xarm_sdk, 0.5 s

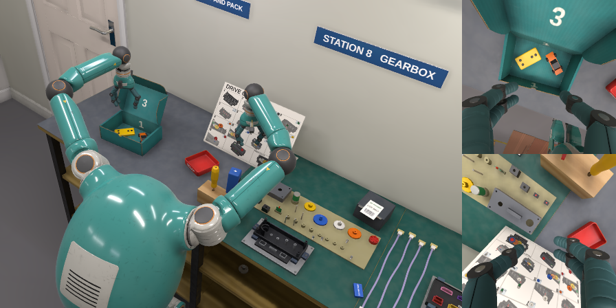R 587 -136 223, 7 -2 -100, -50 87 -5, 46, tips 0 -32 146, 12 31 147, -12 31 146. L 525 441 212, 0 0 -100, 25 -97 0, 65, tips 0 42 145, 12 -41 146, -12 -40 147. Base. Camera -663 -624 1273, 70 31 -64, 47 -88 9
right.set_servo_cartesian([586.8, -135.5, 223.5, -177.2, 2.8, -150.1])
right.set_gripper_position(311)
right.move_thumb(0.0, -32.2, 145.6)
right.move_index(11.5, 31.3, 146.5)
right.move_middle(-11.5, 30.8, 146.5)
left.set_servo_cartesian([525.1, 441.0, 211.5, 179.8, -0.2, 14.5])
left.set_gripper_position(440)
left.move_thumb(0.0, 41.8, 145.5)
left.move_index(11.5, -40.6, 146.4)
left.move_middle(-11.5, -40.5, 146.8)
base.move(0.0, 0.0, 0.0)

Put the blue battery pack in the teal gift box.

right.set_servo_cartesian([586.8, -135.2, 223.6, -177.2, 2.7, -150.1])
right.set_gripper_position(310)
right.move_thumb(0.0, -32.4, 145.7)
right.move_index(11.5, 31.0, 147.2)
right.move_middle(-11.5, 30.6, 147.2)
left.set_servo_cartesian([524.9, 441.2, 211.5, 179.8, -0.2, 14.5])
left.set_gripper_position(441)
left.move_thumb(0.0, 41.7, 145.4)
left.move_index(11.5, -40.9, 146.5)
left.move_middle(-11.5, -40.8, 146.8)
base.move(-15.8, -50.6, -5.9)
